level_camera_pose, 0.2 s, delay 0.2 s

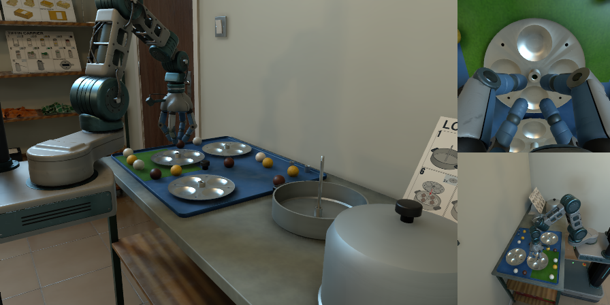R -178 333 1276, 0 100 0, 21 0 98, 31, tips 0 -25 158, 25 0 157, 0 25 157, -25 0 157. Base. Camera 1243, 0 29 96, 100 -1 0
R456583569500600500521500598031t500500500i500500500m500500500r500500500 B500500500

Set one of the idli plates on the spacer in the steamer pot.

R455585569500600501521500598032m500499500r501500500
